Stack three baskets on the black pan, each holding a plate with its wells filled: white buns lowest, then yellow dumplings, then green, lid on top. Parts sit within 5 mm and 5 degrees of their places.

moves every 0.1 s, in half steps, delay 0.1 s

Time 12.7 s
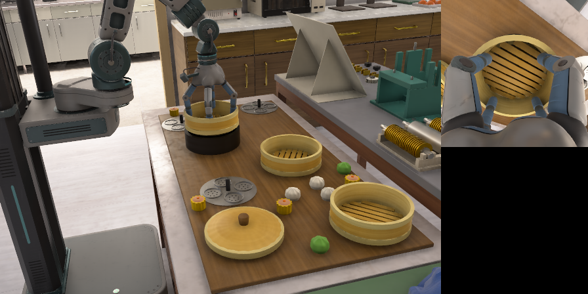C525 R485616576500600500504500600123t500429658i571500659m500571658r429500659e436501559

R500508500
R500510500
R500510500
R500508500
R500508500
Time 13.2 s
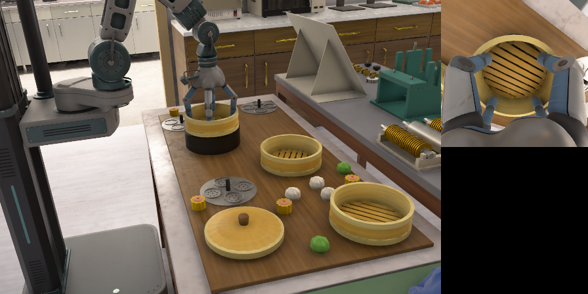C525 R485618576500600500504500600123t500429658i571500659m500571658r429500659e437501560

R500510500
R500508500
R500500500t500497499i511500498m500510498r490500498
Rt500496499i515500497m500514497r484500496
Rt500494499i517500496m500517496r483500496
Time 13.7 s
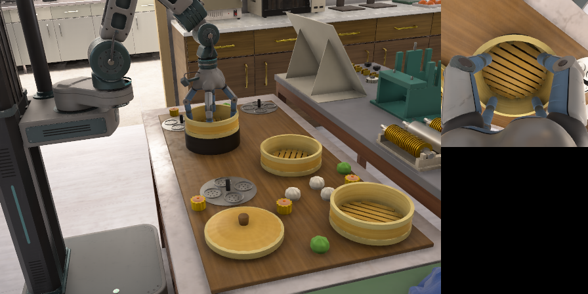C525 R485619576500600500504500600123t500430658i571500659m500571658r429500659e438502560

Rt500491498
Rt500489498
Rt500487498
Rt500506500i497500499m500497499r502500499
R500498500t500512500i491500499m500491499r508500499
R500494500i491500499r509500499
R500478500t500512500i489500500m500489500r510500500
R502460499500502500500t500512500i488500500m500488500r511500500
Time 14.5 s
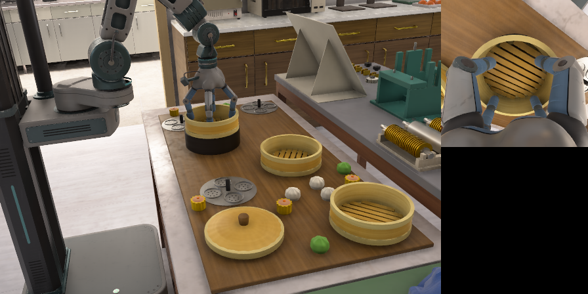C525 R485618576500600500504500600105t500440657i564500657m500564658r436500658e438501560

R519448496500508500500t500512500i488500500m500488500r511500500
R538450494500514500500t500512500i488500500m500488500r512500500
R569472492500522500500t500512500i488500500m500488500r512500500
R591494489500532500500t500512500i488500500m500488500r512500500
R603506486500538500500t500511500i488500500m500488500r513500500
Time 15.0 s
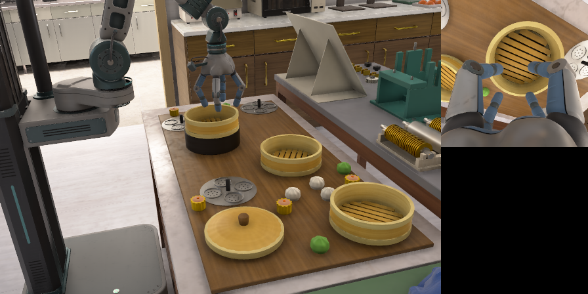C525 R495608575500600500517500599070t500459658i547500658m500548658r451500658e436501559

R605506485500538500500t500505500i487500500m500487500r513500500
R603506486500538500500i498500499m500498499r503500499
R601512487499536498500t500506499i493500498m500492498r508500498
R591534489499532498500t500502500i496500500m500496500r505500500
R577556490501528497500t500503499i494500499m500494499r506500499
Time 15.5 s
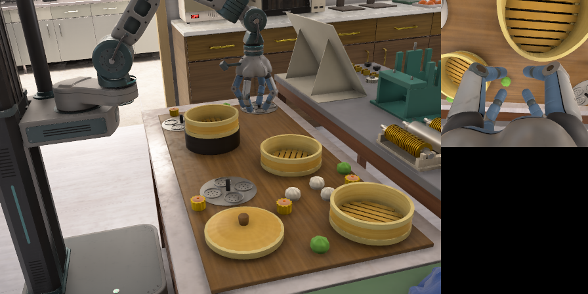C525 R520610572499600500546500589051t500467657i536500657m500537657r463500657e457510563

R567576491501524497500t500505498i489500497m500489497r511500497
R559582491499520498500t500499500i500500501m500499500r501500500
R548574495499516498500i502500501
R536558498501512497500
R520532498
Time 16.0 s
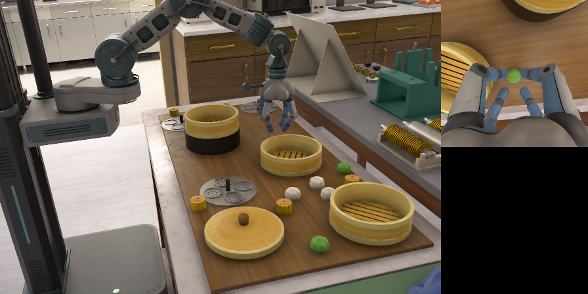C525 R538629569499600500565501576042t500469657i531500657m500530656r470500657e475528565

R506510499499502498500m500501501
R500500500499500498500
hold
hold
R500514500
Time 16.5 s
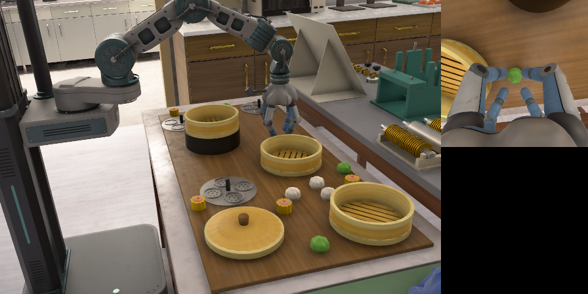C525 R540632569500600500566500575045t500468657i532500657m500532658r469500657e477531565

R500530500
R501538502
R500536500
R500522500
hold
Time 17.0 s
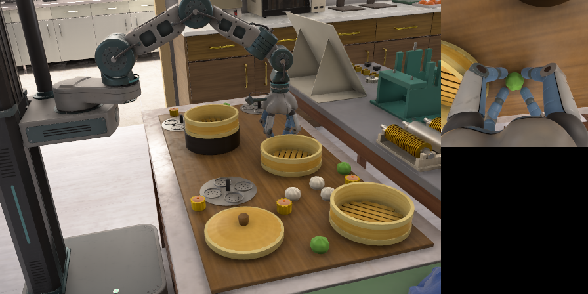C525 R540640569500600500566500575045t500468657i532500657m500532658r469500657e479535565

hold
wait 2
Rt500511500i489500500m500488500r511500500
hold
Rt500512500i489500500m500487500r511500500
Rt500501499i498500499m500497498r501500499
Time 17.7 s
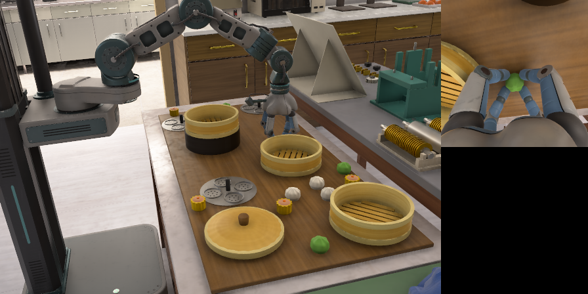C525 R540640569500600500566500575033t500474658i527500658m500526659r474500658e479535565

Rt500504497i493500496m500492495r506500496
Ri492500495m500491494r508500495
R500494500
R500480500i493500497m500492497r507500497
R489462509
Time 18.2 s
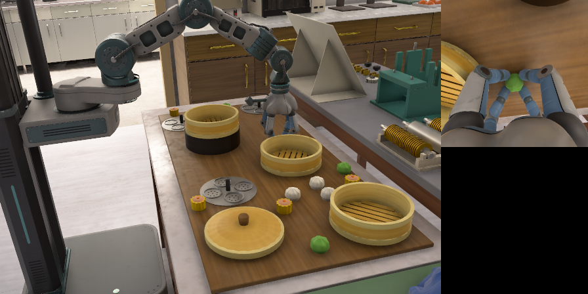C525 R540639569500600500566500575032t500474657i526500657m500526657r474500657e479535565

R472444523
R453432539
R439430547500502500500
R432432554500504500500
R429434558
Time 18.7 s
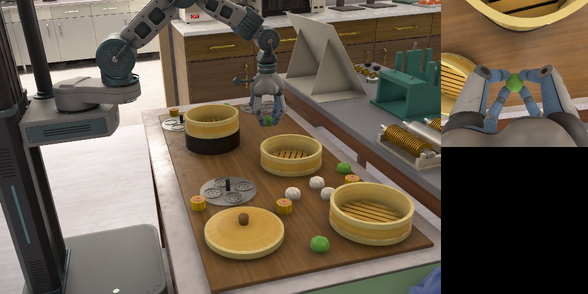C525 R529623577501600500567499574032t500475657i526500657m500526658r474500657e470521568

R428438559499502503500e436448514
R424446561499504503500
R421458563501504502500
R416474570501502502500
R414490571501502502500
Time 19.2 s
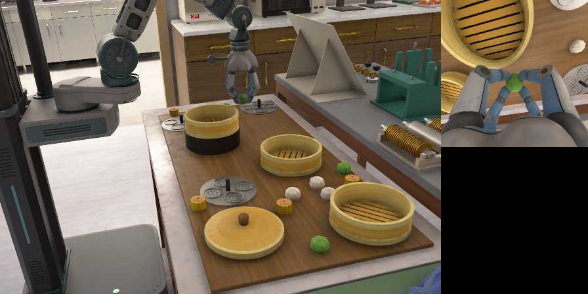C525 R511610591501600500569499572032t500475657i526500657m500526658r474500657e452507572

R414504571501504502500
R414516571501504502500
R416526570499504503500
R417528567
R417530567501502502500
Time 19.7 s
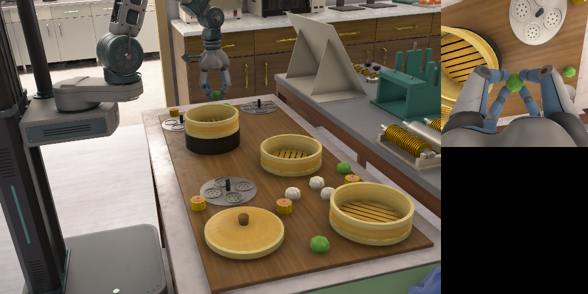C525 R486613612501600499572500570032t500475657i526500657m500525658r474500657e441502579

R415530568
R417530567500504500500
R419528568500504500500
R420528565501504502500
R434534553
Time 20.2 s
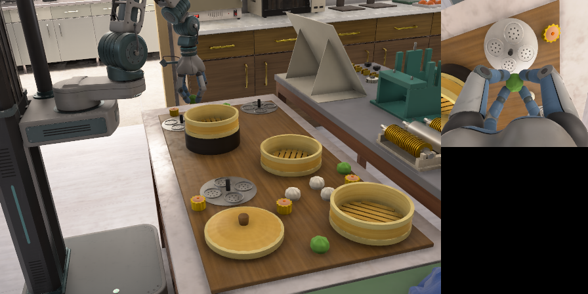C525 R464621630501600500574500568032t500475657i526500657m500525658r474500657e435501591

R459544533
R481538516
R493520504
hold
hold
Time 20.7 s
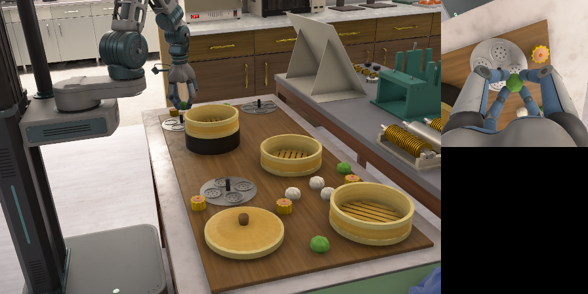C525 R456629636500600500574500567032t500475657i526500657m500525658r474500657e436503602

hold
R500516500
R500534500
R501540502
R500536500
R500528500
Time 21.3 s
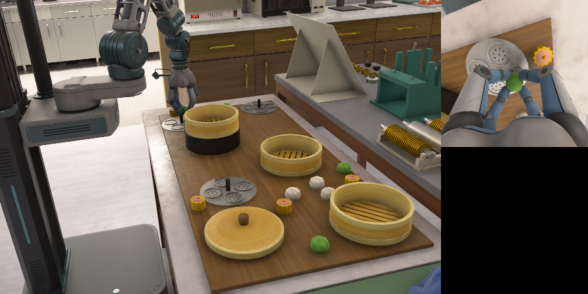C525 R456633636500600500574500567032t500475657i526500657m500525658r474500657e438506606

R502520499
R502510499
hold
hold
Rt500503499i495500498m500494498r505500498
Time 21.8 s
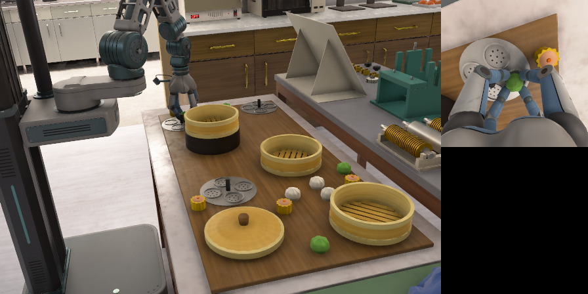C525 R456639636500600500574500567032t500475657i526500657m500525658r474500657e440509610

Rt500501499i498500499m500498499r502500499
Rt500499500i501500500m500501500r499500500
Rt500497500i503500500m500503500r497500500
Rt500497500m500503500
hold
R500496500m500502500
R500480500t500499500r499500500
R501460502
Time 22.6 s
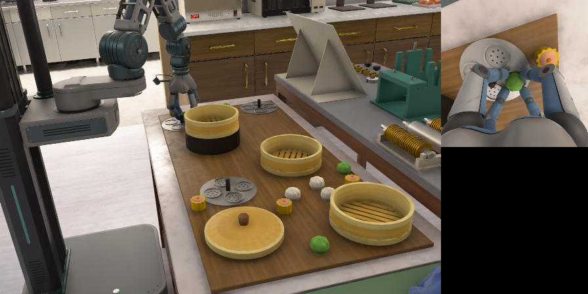C525 R457639636500600500574500567039t500471657i529500657m500529658r471500657e440508610

R517450509
R537452520
R563472537
R584492548
R595504556
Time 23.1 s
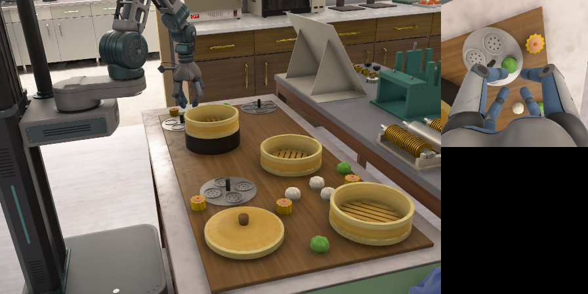C525 R464628641500600500574500567041t500470657i529500657m500530658r471500657e439505605

R597506555
R594506554
R591506553
R576512543
R556518532
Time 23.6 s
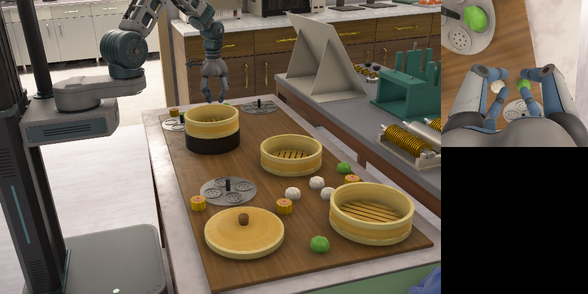C525 R489629655499600500574501567041t500470657i529500657m500530658r471500657e452517615

R529512518
hold
R500500500
hold
R500500500
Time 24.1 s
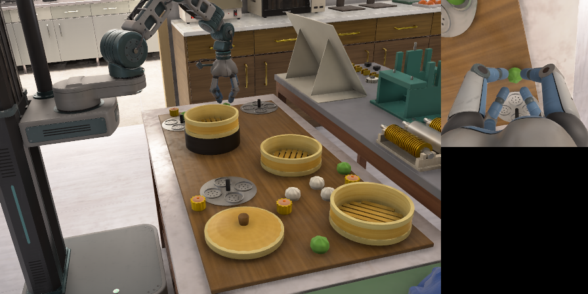C525 R496632659500600500574500567041t500470657i529500657m500530658r471500657e456522619

R500508500t500498500i503500500m500502499r497500500
R500522500
R500534500m500502500
R498538501
R497530499
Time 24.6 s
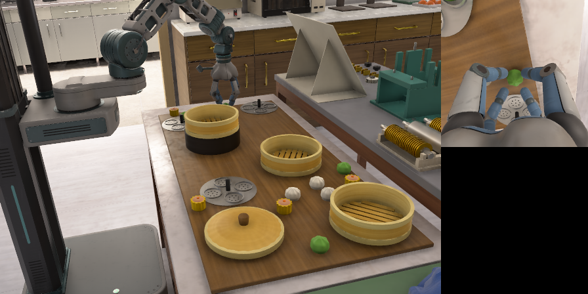C525 R496636659500600500574500567044t500469657i532500657m500532657r468500657e458524620

R500514500501500497500
hold
hold
hold
Rt500505500i495500500m500494500r505500500
Rt500511500i489500500m500488500r511500500
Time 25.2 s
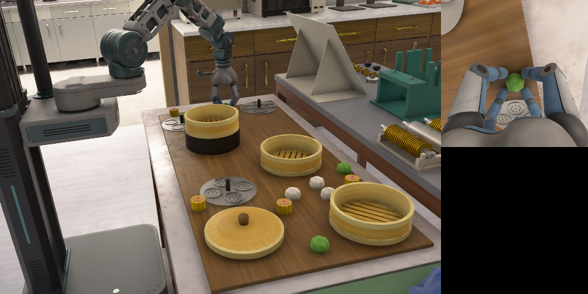C525 R496640659501600500574499567045t500468657i532500657m500532658r468500657e458526621

Rt500511500i489500500m500488500r511500500
Rt500505500i489500500m500492500r511500500
Rt500502498i496500498m500495497r503500498
Rt500505496i492500495m500491494r507500495
R500500500i493500495m500491495r506500495
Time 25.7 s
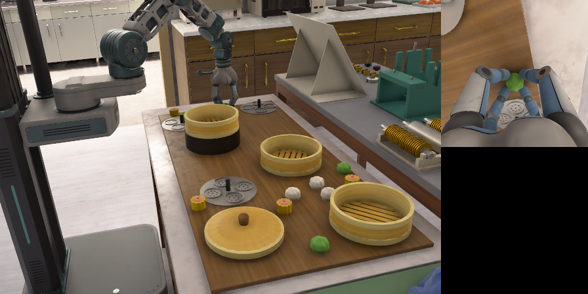C525 R496640659501600500574499567034t500474659i526500659m500527659r474500659e458526621

R500488500t500505498
R499472498m500492497e494490485
R487460486
R476454470500498500500
R455466450501494502500
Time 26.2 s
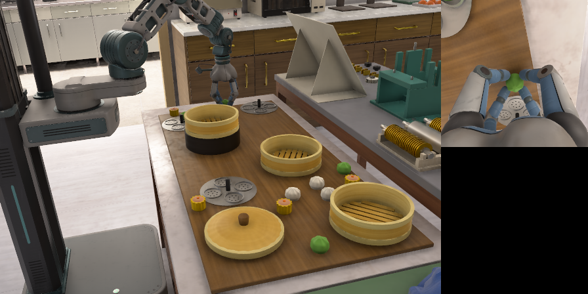C525 R496636659501600500574499567032t500475657i526500657m500526658r474500657e456523618

R440484433499492503500
R433498421498492501500
R431504422500492500500
R432508424500492500500
R436508426499492503500
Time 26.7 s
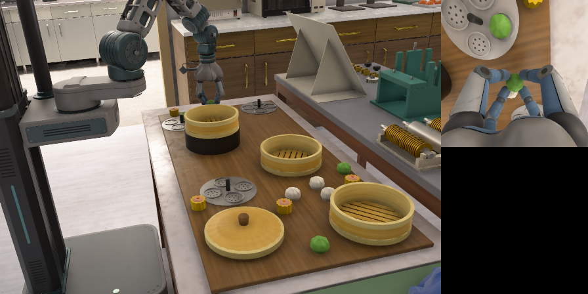C525 R480631641501600501570499572032t500475657i526500657m500526658r474500657e448511606

R444508436499492503500
R452510445498492501500
R464518458
R477528472
R489530485
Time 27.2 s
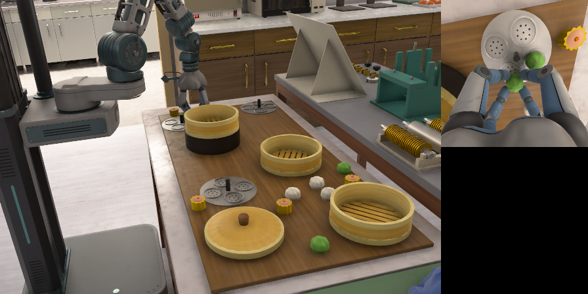C525 R466634625501600500565499576032t500475657i526500657m500526658r474500657e442506598

R494524494
R497512499
R500504500500498500500
hold
hold
